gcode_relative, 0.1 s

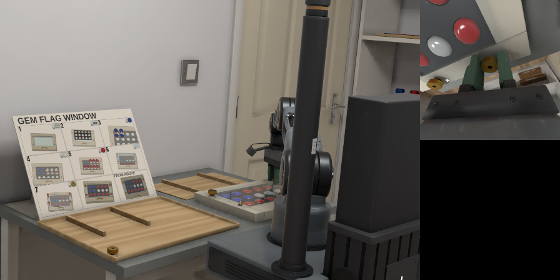R 517 -429 49, 0 0 -100, 97 -25 0, 25. Base. Camera -876 1197 561, 72 -67 -18, -67 -74 7

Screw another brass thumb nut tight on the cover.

G91 G1 X0.0 Y0.0 Z0.0 A0.0 B0.0 C-10.9 S0.1
